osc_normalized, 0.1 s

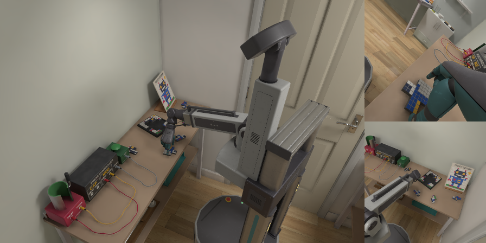R 484 188 31, 0 0 -100, -41 91 0, 55, tips 15 -3 122, 15 98 120, 6 36 87, -8 31 78, -18 32 70. Base. Camera -411 1045 1227, 53 -58 -62, -73 -68 1

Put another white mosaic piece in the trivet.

[-0.004, -0.001, -0.024, 0.000, 0.000, 0.000, -0.20, 0.000, 0.000, 0.000, 0.000, 0.000, 0.000, 0.000, 0.000, 0.000, 0.000, 0.000, 0.000, 0.000, 0.000, 0.000, 0.000, 0.000, 0.000]
